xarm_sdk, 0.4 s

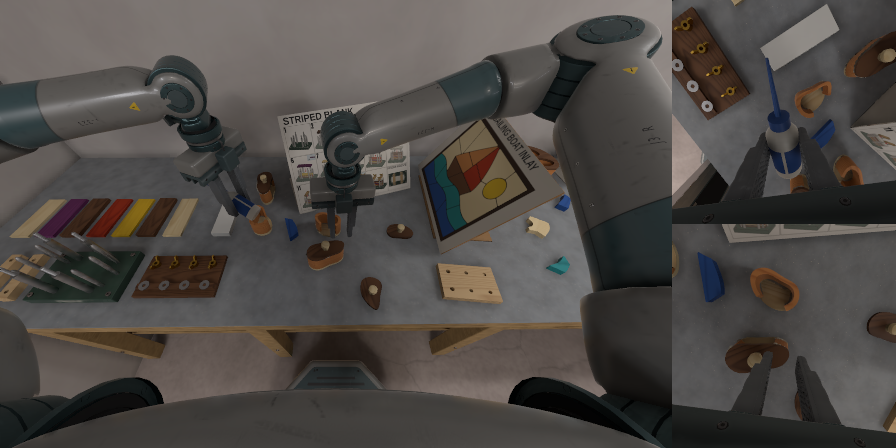R 472 -11 114, 0 0 -100, 9 -100 0, 32. L 506 240 178, 0 -1 -100, 92 -38 0, 37. Base. Head 0 52. Camera 131 3 579, 62 0 -79, 0 -100 0
right.set_servo_cartesian([471.5, -10.8, 113.7, 179.8, -0.2, 5.4])
right.set_gripper_position(212)
left.set_servo_cartesian([505.8, 239.8, 178.2, -179.9, 0.3, 67.7])
left.set_gripper_position(244)
base.move(0.0, 0.0, 0.0)
head.move(0.0, 51.7)

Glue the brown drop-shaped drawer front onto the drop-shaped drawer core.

right.set_servo_cartesian([526.4, -140.3, 97.0, 180.1, -0.1, 8.7])
right.set_gripper_position(239)
left.set_servo_cartesian([506.1, 238.6, 179.1, -179.7, 0.0, 67.7])
left.set_gripper_position(178)
